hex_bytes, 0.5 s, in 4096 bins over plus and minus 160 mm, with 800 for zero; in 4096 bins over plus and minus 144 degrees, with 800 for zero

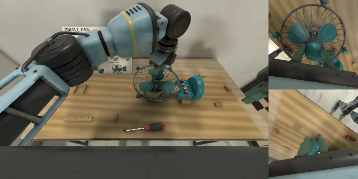R 401 289 173, 0 100 1, -71 1 -70, 26. L 113 323 323, 0 100 0, 70 0 71, 47. Base. Head 0 55. Camera 518, 0 82 58, 100 0 0

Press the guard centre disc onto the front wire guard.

800800800800800800C247FF8007B8800800800752800800800800800
